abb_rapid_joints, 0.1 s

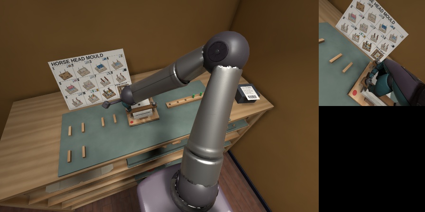R joints 30 39 59 117 -95 35 87, 521 136 131, 0 0 -100, 99 11 0, 8, tips 8 30 124, 17 63 126, 7 44 75, -10 40 66, -22 39 60. Torso joints 712. Base. Camera 14 130 751, 59 -20 -78, -32 -95 0
MoveAbsJ [30.4,38.6,59.2,116.7,-95.5,34.9,87.1], vmax, fine, tool0;
g_MoveTo 8.5;
Set_thumb [7.9,29.9,124.1];
Set_index [16.6,62.9,125.6];
Set_middle [6.5,43.9,74.7];
Set_ring [-9.9,40.1,66.1];
Set_little [-21.5,39.1,59.5];
Set_torso [712.2];
Set_base [0.0,0.0,0.0];

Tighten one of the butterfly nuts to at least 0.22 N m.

MoveAbsJ [29.6,38.4,59.0,116.6,-95.2,36.6,89.1], vmax, fine, tool0;
g_MoveTo 0.0;
Set_thumb [32.4,39.8,120.9];
Set_index [14.2,60.2,124.6];
Set_middle [6.5,43.8,74.7];
Set_ring [-9.8,40.2,66.7];
Set_little [-21.3,39.1,60.2];
Set_base [0.0,-0.1,0.0];
